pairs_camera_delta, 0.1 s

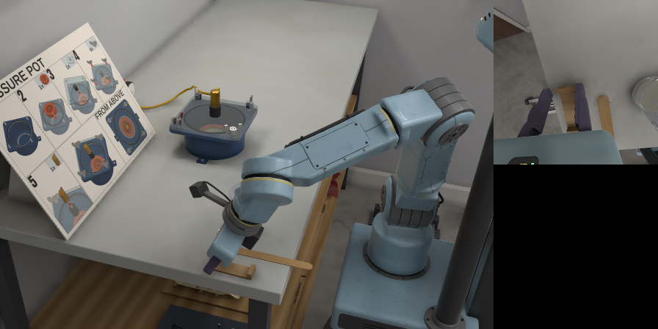R -51 158 1056, -43 67 60, 31 -51 80, 37. Camera 732, 3 -84 -55

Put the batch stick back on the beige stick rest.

position x=+3 y=-8 z=-4
